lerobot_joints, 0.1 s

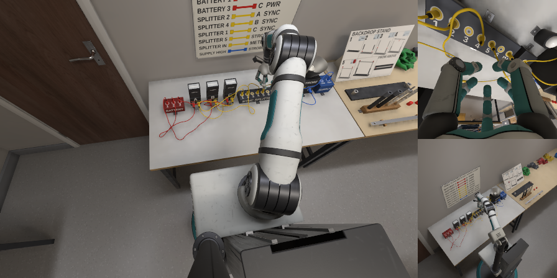R joints 20 60 63 -16 62 102, 670 -281 909, -15 -20 -97, -39 -89 24, 43, tips 0 -30 146, 28 -9 147, 17 24 147, -17 24 147, -28 -9 147. Torso joints 734. Base. Camera 6 176 1659, 44 -7 -90, -17 -99 0
{"j1.pos": 19.8, "j2.pos": 60.1, "j3.pos": 63.1, "j4.pos": -15.5, "j5.pos": 61.8, "j6.pos": 102.2, "grip.pos": 27, "thumb_x.pos": 0.0, "thumb_y.pos": -29.7, "thumb_z.pos": 146.5, "index_x.pos": 27.9, "index_y.pos": -8.9, "index_z.pos": 146.7, "middle_x.pos": 17.1, "middle_y.pos": 23.9, "middle_z.pos": 146.9, "ring_x.pos": -17.4, "ring_y.pos": 23.9, "ring_z.pos": 146.7, "little_x.pos": -28.0, "little_y.pos": -9.0, "little_z.pos": 146.9, "t1.pos": 733.6, "forward.pos": 0.0, "left.pos": 0.0, "turn_left.pos": 0.0}

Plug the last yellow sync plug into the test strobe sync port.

{"j1.pos": 24.4, "j2.pos": 52.3, "j3.pos": 77.1, "j4.pos": -9.2, "j5.pos": 54.8, "j6.pos": 90.3, "grip.pos": 33, "thumb_x.pos": 0.0, "thumb_y.pos": -33.9, "thumb_z.pos": 146.5, "index_x.pos": 32.8, "index_y.pos": -10.7, "index_z.pos": 146.7, "middle_x.pos": 20.3, "middle_y.pos": 27.9, "middle_z.pos": 146.9, "ring_x.pos": -19.7, "ring_y.pos": 27.9, "ring_z.pos": 146.8, "little_x.pos": -32.6, "little_y.pos": -10.9, "little_z.pos": 146.9, "t1.pos": 733.5, "forward.pos": 0.0, "left.pos": 0.0, "turn_left.pos": 0.0}
